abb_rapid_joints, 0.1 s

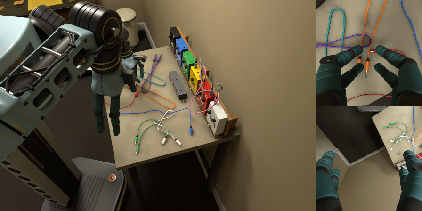R joints 123 21 -92 92 121 -98 -18, 411 -31 445, 0 0 -100, 0 100 0, 112, tips 19 -66 131, 19 66 131, -19 66 131, -19 -66 131. L joints -40 28 34 133 44 -89 80, 290 403 100, 23 -3 -97, -13 -99 -1, 20, tips 18 18 131, 19 -18 131, -19 -18 131, -19 18 131. Torso joints 757. Base. Camera 604 -349 888, -17 60 -78, 97 23 -4
T_ROB_R: MoveAbsJ [122.8,21.2,-92.5,91.6,121.0,-98.3,-17.9], vmax, fine, tool0;
T_ROB_R: g_MoveTo 111.7;
T_ROB_R: Set_thumb [18.6,-65.9,131.2];
T_ROB_R: Set_index [18.6,65.7,131.2];
T_ROB_R: Set_middle [-18.6,65.7,131.2];
T_ROB_R: Set_ring [-18.6,-65.7,131.2];
T_ROB_L: MoveAbsJ [-40.1,27.5,33.5,133.4,43.7,-89.1,80.3], vmax, fine, tool0;
T_ROB_L: g_MoveTo 20.1;
T_ROB_L: Set_thumb [18.5,18.1,131.2];
T_ROB_L: Set_index [18.6,-18.1,131.1];
T_ROB_L: Set_middle [-18.6,-17.7,131.0];
T_ROB_L: Set_ring [-18.6,17.8,131.1];
Set_torso [756.6];
Set_base [0.0,0.0,0.0];

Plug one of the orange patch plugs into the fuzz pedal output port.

T_ROB_L: MoveAbsJ [-40.3,31.9,28.8,127.6,42.5,-91.6,77.3], vmax, fine, tool0;
T_ROB_L: g_MoveTo 20.4;
T_ROB_L: Set_thumb [18.5,18.2,131.6];
T_ROB_L: Set_index [18.6,-18.4,131.1];
T_ROB_L: Set_middle [-18.6,-18.4,131.2];
T_ROB_L: Set_ring [-18.6,18.1,131.2];
Set_base [0.0,-0.1,0.0];
